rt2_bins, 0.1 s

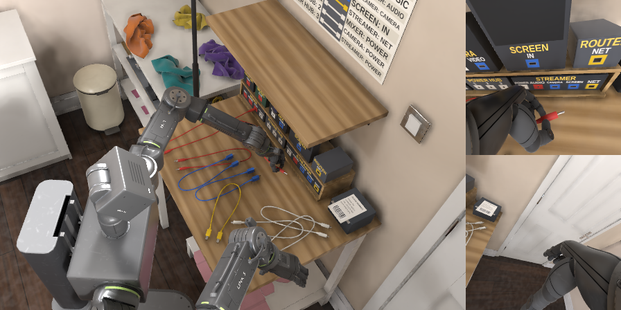R 470 -63 339, 0 0 -100, 100 0 0, 81, tips 13 -10 103, 18 89 104, 3 90 105, -11 90 102, -24 88 86. L 515 462 66, 26 -43 -86, -54 -81 24, 2, tips 15 -28 91, 16 -46 91, 6 -38 53, -9 -36 47, -18 -35 43. Base. Camera 316 -531 1395, 1 62 -78, 100 3 4

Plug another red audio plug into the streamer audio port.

0 128 128 128 128 128 128 0 128 128 128 128 128 128 128 128 128 128 128 128 128 128 128 127 129 128 125 131 141 255 128 128 128 128 128 128 128 128 128 128 128 128 128 128 128 128 128 128
